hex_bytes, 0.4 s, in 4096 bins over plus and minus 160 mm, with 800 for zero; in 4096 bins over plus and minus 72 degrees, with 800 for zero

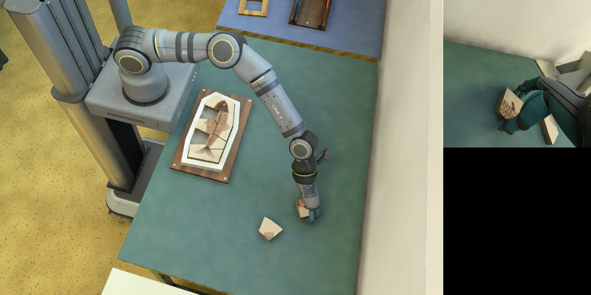R 246 1003 365, 0 100 0, 20 0 -98, 60, tips 13 3 105, 20 76 106, 5 76 106. Base. Camera 1025, 0 87 49, 100 0 0

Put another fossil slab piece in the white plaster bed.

8037FB8068008008006B27FE83E8007FF7BF8007FF7B0800800800800
